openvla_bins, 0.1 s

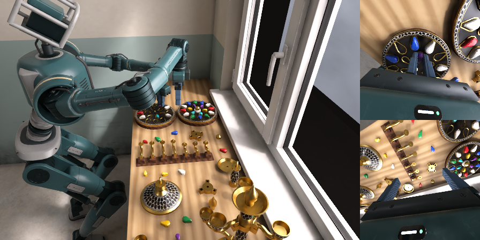R -6 -106 1095, -1 82 57, 3 -57 82, 110. L -106 -92 1440, 0 82 57, 79 35 -50, 14. Base. Camera 1505, 0 -82 -57

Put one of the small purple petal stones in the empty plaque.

128 128 128 128 128 128 255 127 131 128 128 128 128 18 128 128 128
